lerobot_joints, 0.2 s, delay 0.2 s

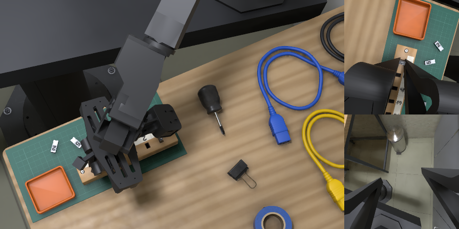R joints -30 -28 128 32 66 113, 334 -512 192, 47 29 -83, 48 -88 -4, 66. L joints 43 26 89 16 50 135, 406 93 43, 5 -33 -94, -98 -19 1, 7. Camera 651 144 944, -32 10 -94, 25 97 2
{"right_j1.pos": -29.7, "right_j2.pos": -28.4, "right_j3.pos": 128.1, "right_j4.pos": 32.1, "right_j5.pos": 66.4, "right_j6.pos": 112.8, "right_grip.pos": 100, "left_j1.pos": 42.7, "left_j2.pos": 26.0, "left_j3.pos": 89.4, "left_j4.pos": 15.9, "left_j5.pos": 50.1, "left_j6.pos": 134.8, "left_grip.pos": 11}

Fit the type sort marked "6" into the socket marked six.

{"right_j1.pos": -29.7, "right_j2.pos": -28.4, "right_j3.pos": 128.1, "right_j4.pos": 32.1, "right_j5.pos": 66.4, "right_j6.pos": 112.8, "right_grip.pos": 100, "left_j1.pos": 42.6, "left_j2.pos": 26.4, "left_j3.pos": 89.6, "left_j4.pos": 16.1, "left_j5.pos": 49.4, "left_j6.pos": 134.4, "left_grip.pos": 0}
